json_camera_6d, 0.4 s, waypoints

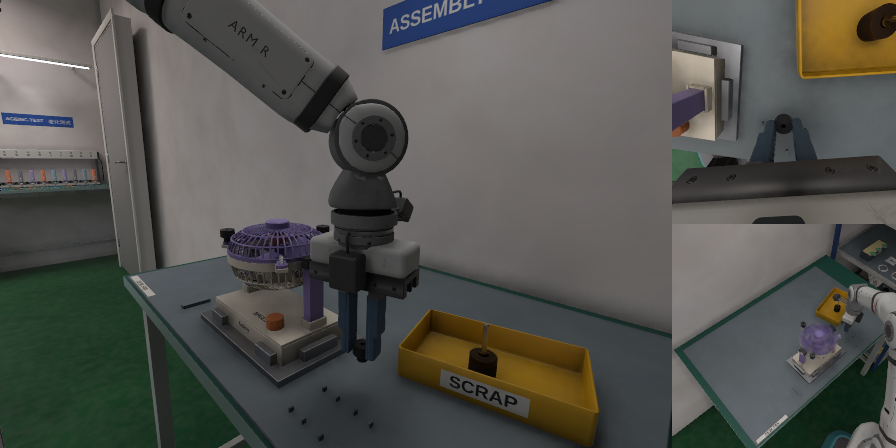R 28 135 376, -1 98 19, 85 11 -52, 20. Base. Camera 275, 1 -98 -19
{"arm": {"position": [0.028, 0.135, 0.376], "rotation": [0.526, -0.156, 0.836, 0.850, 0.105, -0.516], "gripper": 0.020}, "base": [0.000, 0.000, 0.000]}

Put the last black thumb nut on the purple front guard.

{"arm": {"position": [0.003, 0.041, 0.374], "rotation": [-0.248, -0.189, 0.950, 0.969, -0.035, 0.246], "gripper": 0.010}, "base": [0.000, 0.000, 0.000]}
